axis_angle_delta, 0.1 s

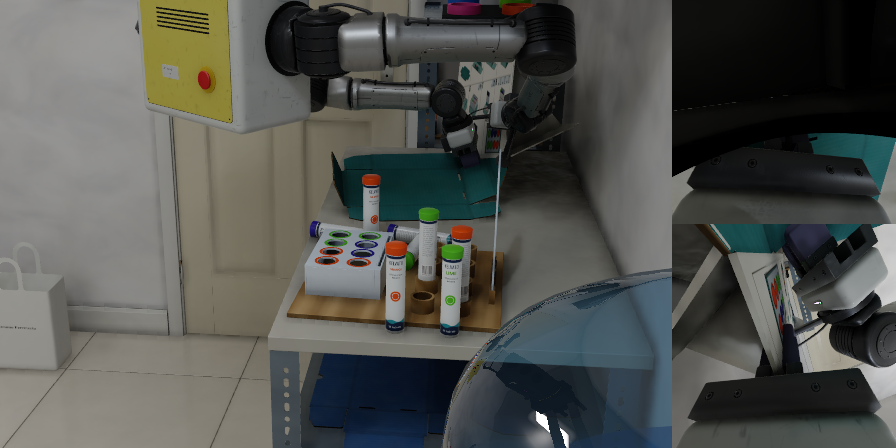R 604 -215 1041, 54 76 -36, -78 62 14, 3. L 601 -149 924, 27 -26 -93, -83 -55 -9, 4. Base. Camera -1097 -1389 1528, 67 66 -34, 70 -71 0

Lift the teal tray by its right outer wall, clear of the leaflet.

right position: 0.1 0.2 -0.3; rotation: -0.64 0.41 -0.65 1.7; gripper: 0.0
left position: -0.1 -0.2 -0.1; rotation: -0.66 0.68 -0.30 1.6; gripper: 0.5
base: 0.0 0.0 0.0
